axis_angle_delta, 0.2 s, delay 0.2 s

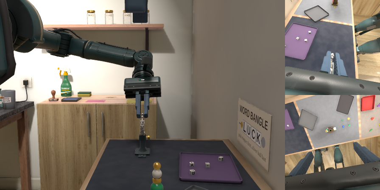R 391 -144 1059, 0 0 -100, 0 -100 0, 110. L 378 344 830, 1 -73 -69, -100 5 -6, 10. Base. Camera 410 -530 1008, -3 99 -14, 100 3 0

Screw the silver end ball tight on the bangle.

right position: 0.0 0.0 0.0
left position: -0.5 0.1 -0.2; rotation: 0.00 -0.72 -0.69 47.5; gripper: 0.8
base: 0.0 0.0 0.0
